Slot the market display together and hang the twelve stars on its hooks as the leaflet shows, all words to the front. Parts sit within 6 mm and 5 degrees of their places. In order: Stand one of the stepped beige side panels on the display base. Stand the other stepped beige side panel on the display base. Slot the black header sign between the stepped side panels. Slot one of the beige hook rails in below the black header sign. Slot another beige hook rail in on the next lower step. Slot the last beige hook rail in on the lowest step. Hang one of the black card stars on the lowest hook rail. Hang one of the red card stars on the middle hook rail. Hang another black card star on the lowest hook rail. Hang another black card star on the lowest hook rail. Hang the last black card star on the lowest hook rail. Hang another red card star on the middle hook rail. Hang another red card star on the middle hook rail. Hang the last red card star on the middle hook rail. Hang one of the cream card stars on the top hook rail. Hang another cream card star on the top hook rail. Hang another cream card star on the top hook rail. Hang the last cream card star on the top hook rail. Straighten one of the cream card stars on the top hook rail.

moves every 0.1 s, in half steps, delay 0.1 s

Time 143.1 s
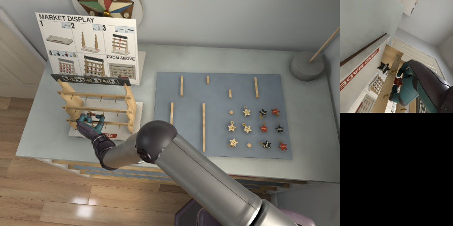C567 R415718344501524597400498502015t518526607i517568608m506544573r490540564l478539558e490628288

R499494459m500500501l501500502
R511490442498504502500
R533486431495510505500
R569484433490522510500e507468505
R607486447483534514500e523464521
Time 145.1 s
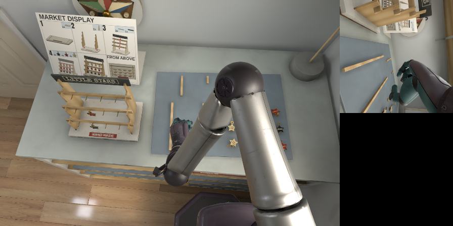C567 R514717326552575541461479590015t518526607i517568608m506544574r490540566l479539560e533609313

R665508530492554528500e653474506
R666508534494554528500e650470492
R665510538496554526500e650470482
R664510543496552526500
R663512547498552527500
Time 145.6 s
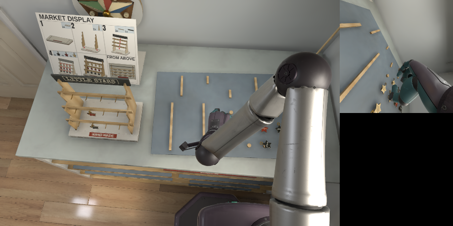C567 R547720332547586517501480598015t518526607i517568608m506544574r490540566l479539560e564604314

R663512549500554527500
R663512551500554527500e620480450
R663512551500554527500e611484446
R663512551500554527500e602490446
R663518549500554527500e587500451
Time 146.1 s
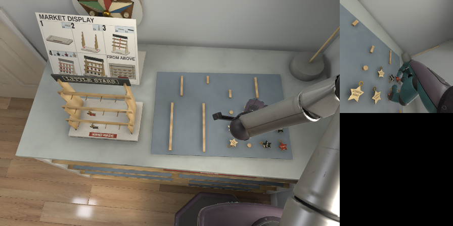C567 R580723342533594500541485590015t518526607i517568608m506544574r490540566l479539560e590599305

R659528548500552525500e577516460
R637544541501544522500e560536476
R597558529500532516500e545554492
R555562516500518510500
R524554507
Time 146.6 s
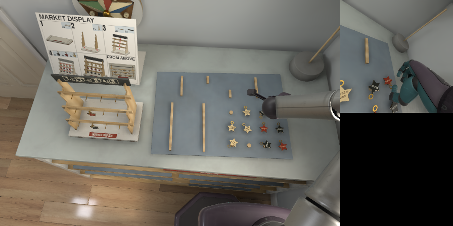C567 R607731351516598491569495573015t518526607i517568608m506544574r490540566l479539560e605603298

R508538500
R502522500
R500510498
R500504498
hold
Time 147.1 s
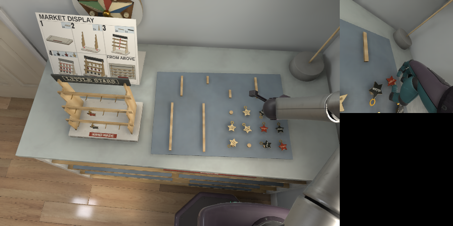C567 R609738352515598491570496571015t518526607i517568608m506544574r490540566l479539560e607610299

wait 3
R498500498
hold
hold
R500502500496502501500
R500508500492502502500
R500514500
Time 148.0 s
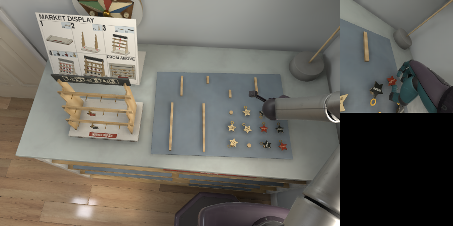C567 R608738352515598491570496571015t518526607i517568608m506544574r490540566l479539560e606610300

R500516498
R500516498
R500512498
hold
R500502498
